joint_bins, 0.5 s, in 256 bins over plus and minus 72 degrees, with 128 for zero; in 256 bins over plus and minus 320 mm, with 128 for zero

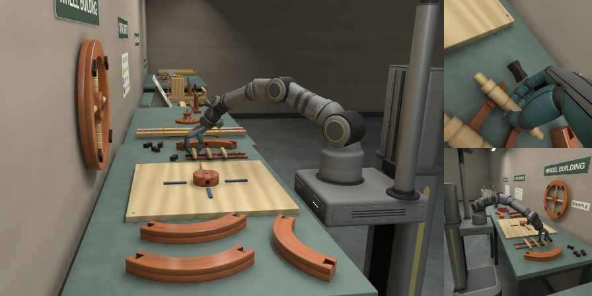R joints 54 61 3 52 36 50 -74, 493 -422 25, 0 -1 -100, 100 1 0, 15, tips 13 24 105, 18 51 105, 3 52 105. Torso joints 523. Base. Camera 600 1163 463, -13 -96 -26, -99 13 1

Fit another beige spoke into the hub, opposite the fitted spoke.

127 124 127 128 127 131 131 1 128 128 128 128 127 128 128 127 128 128 128 128 128
